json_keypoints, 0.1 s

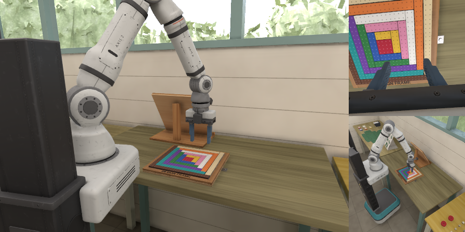R 349 -305 124, 0 0 -100, -21 -98 0, 60. Base. Camera -539 -412 440, 94 23 -24, 23 -97 -2
{"arm": {"points": [348.4, -305.0, 243.9, 356.8, -266.2, 123.9, 340.3, -344.1, 124.0]}, "base": [0.0, 0.0, 0.000]}

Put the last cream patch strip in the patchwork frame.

{"arm": {"points": [343.0, -277.1, 283.8, 354.9, -220.8, 163.8, 331.0, -333.3, 163.8]}, "base": [0.1, 0.0, 0.000]}
